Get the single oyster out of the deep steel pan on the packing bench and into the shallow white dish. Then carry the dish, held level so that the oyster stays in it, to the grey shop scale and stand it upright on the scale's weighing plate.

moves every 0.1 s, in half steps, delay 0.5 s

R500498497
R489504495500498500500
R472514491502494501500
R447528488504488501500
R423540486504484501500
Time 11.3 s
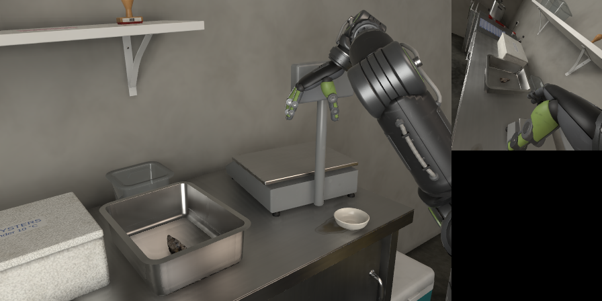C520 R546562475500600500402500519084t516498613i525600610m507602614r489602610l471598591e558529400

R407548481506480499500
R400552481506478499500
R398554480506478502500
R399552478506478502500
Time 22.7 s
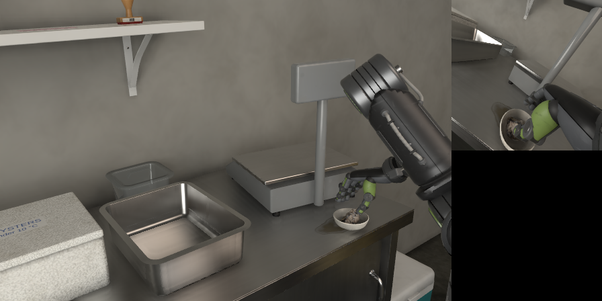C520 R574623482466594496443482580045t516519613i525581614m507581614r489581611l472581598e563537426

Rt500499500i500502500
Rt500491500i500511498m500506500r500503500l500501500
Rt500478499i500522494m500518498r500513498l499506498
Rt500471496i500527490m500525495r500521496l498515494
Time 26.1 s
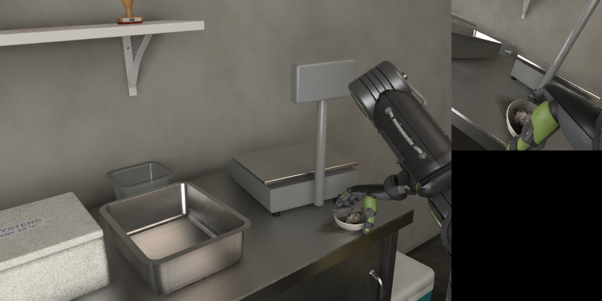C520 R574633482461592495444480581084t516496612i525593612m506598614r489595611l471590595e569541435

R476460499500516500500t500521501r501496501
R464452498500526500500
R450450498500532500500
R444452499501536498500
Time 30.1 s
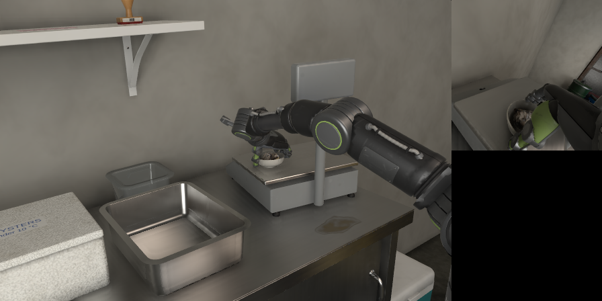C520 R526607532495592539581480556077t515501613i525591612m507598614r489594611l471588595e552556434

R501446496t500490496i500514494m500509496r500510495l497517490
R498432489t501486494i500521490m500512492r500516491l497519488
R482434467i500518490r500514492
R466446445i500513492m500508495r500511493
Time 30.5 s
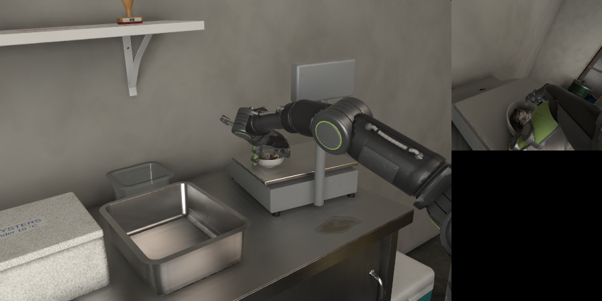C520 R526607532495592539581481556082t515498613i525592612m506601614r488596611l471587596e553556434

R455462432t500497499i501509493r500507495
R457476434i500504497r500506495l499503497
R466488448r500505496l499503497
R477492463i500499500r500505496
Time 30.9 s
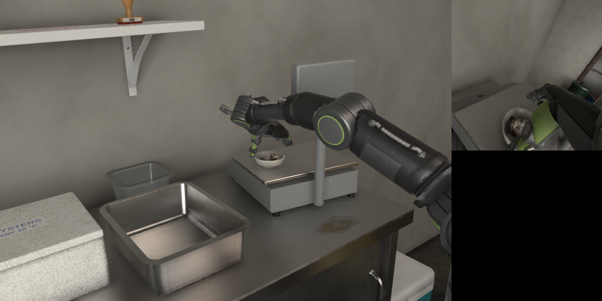C520 R526597531495592539581481556084t515489610i525602609m506609610r489605609l469600590e554553434

R490494480
Rl500503497
Rr500503497
Rr500503497l499503497
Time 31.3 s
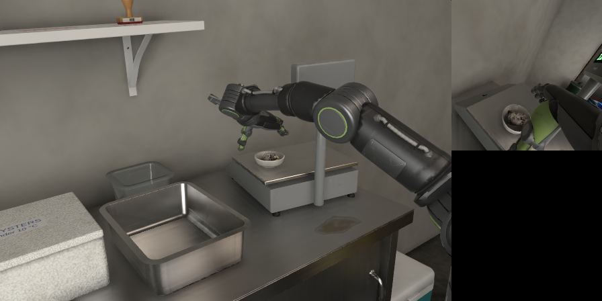C520 R518589520495592539581480556084t516483607i525616600m506617605r489613604l468606584e551548426

Rr500503497
Rr500502497
Rr500503497l500501499
R504498498r500503497
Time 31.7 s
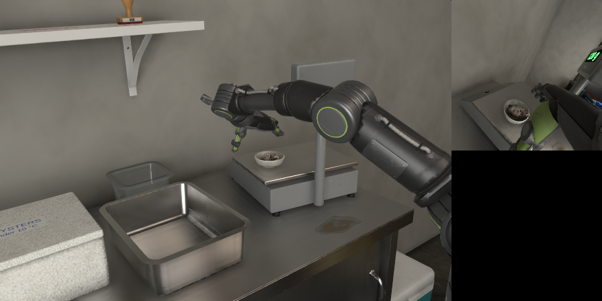C520 R515588515495592539581480556084t516483607i525615600m506617605r489615603l468608583e550546424

Rr500503497
R502498497r500503497
Rr500503497
Rr500503497
hold
Rr499503497
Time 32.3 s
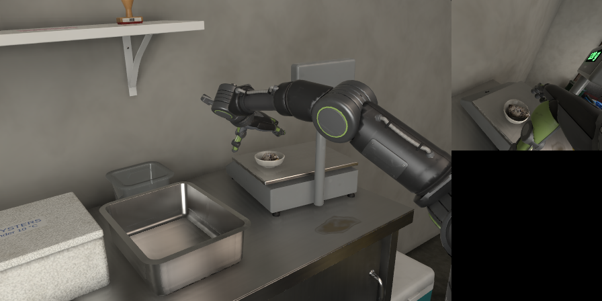C520 R515588515495592539581480556084t516483607i525615600m506617605r489615603l467610580e550546424

Rr499503497
Rr500503497
Rr500503497
Rr500503497
Rr500503497
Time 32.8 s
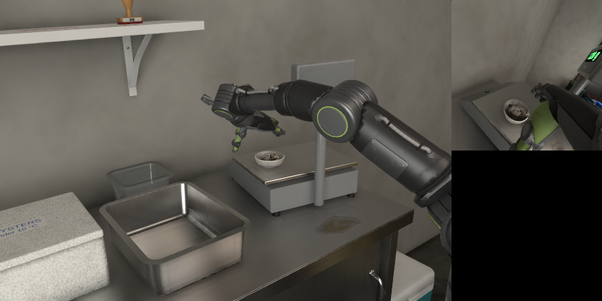C520 R515588515495592539581480556084t516483607i525615600m506617605r489615603l467611580e550546423

Rr500503497
Rr500503497
Rr500503497
Rr500503497
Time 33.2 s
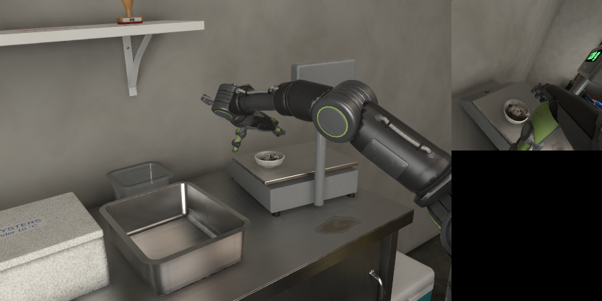C520 R515588515495592539581480556084t516483607i525615600m506617605r489615603l467611580e550546423

Rr500503497
Rr500503497
Rr500503497
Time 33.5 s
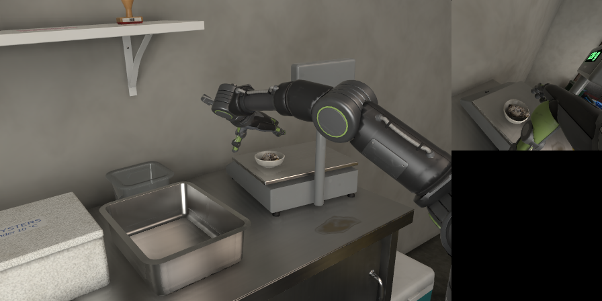C520 R515588515495592539581480556084t516483607i525615600m506617605r489615603l467611580e550546423

Rr500503497
hold
Rr499503497
Rr499503497
Rr500503497
Rr500503497
Rr500503497
Rr500503497
Rr500503497
Rr500503497
Rr500503497
Rr500503497
Rr500503497
Rr500503497
Rr500503497
Rr500503497
hold
Rr499503497
Rr499503497
Rr500503497
Rr500503497
Rr500503497
Rr500503497
Rr500503497
Rr500503497
Rr500503497
Rr500503497
Rr500503497
Rr500503497
Rr500503497
Rr500503497
hold
Rr499503497
Rr499503497
Rr500503497
Rr500503497
Rr500503497
Rr500503497
Rr500503497
Rr500503497
Rr500503497
Rr500503497
Rr500503497
Rr500503497
Rr500503497
Rr500503497
hold
Rr499503497
Rr499503497
Rr500503497
Rr500503497
Rr500503497
Rr500503497
Rr500503497
Rr500503497
Rr500503497
Rr500503497
Rr500503497
Rr500503497
Rr500503497
Rr500503497
hold
Rr499503497
Rr499503497
Rr500503497
Rr500503497
Rr500503497
Rr500503497
Rr500503497
Rr500503497
Rr500503497
Rr500503497
Rr500503497
Rr500503497
Rr500503497
Rr500503497
hold
Rr499503497
Rr499503497
Rr500503497
Rr500503497
Rr500503497
Rr500503497
Rr500503497
Rr500503497
Rr500503497
Rr500503497
Rr500503497
Rr500503497
Rr500503497
Rr500503497
hold
Rr499503497
Rr499503497
Rr500503497
Rr500503497
Rr500503497
Rr500503497
Rr500503497
Rr500503497
Rr500503497
Rr500503497
Rr500503497
Rr500503497
Rr500503497
Rr500503497
hold
Rr499503497
Rr499503497
Rr500503497
Rr500503497
Rr500503497
Rr500503497
Rr500503497
Rr500503497
Rr500503497
Rr500503497
Rr500503497
Rr500503497
Rr500503497
Rr500503497
hold
Rr499503497
Rr499503497
Rr500503497
Rr500503497
Rr500503497
Rr500503497
Rr500503497
Rr500503497
Rr500503497
Rr500503497
Rr500503497
Rr500503497
Rr500503497
Rr500503497
done
